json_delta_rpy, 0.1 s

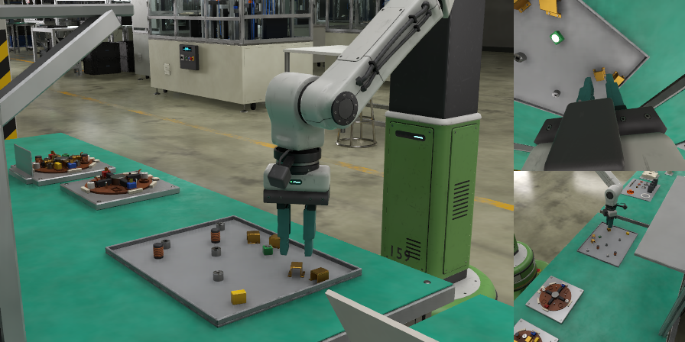R 640 306 52, 0 -1 -100, -68 74 -1, 26. Base. Camera 1264 1003 411, -60 -76 -25, -78 62 -1

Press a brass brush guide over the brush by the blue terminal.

{"arm": {"position": {"x": -0.3, "y": -0.3, "z": -2.8}, "rotation": {"roll": 0.0, "pitch": 0.0, "yaw": 0.3}}}
